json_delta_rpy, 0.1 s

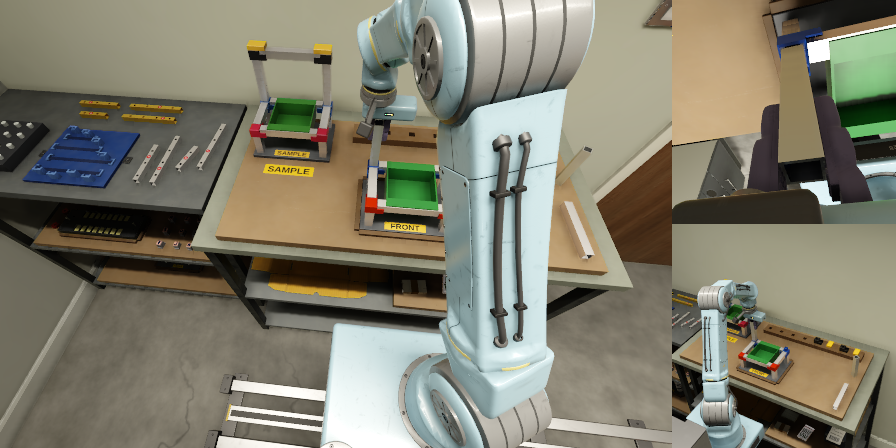R 546 165 205, 1 0 -100, 0 -100 0, 19. Base. Camera 8 192 660, 54 6 -84, 10 -99 0

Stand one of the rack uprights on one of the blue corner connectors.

{"arm": {"grip": 0.14}}
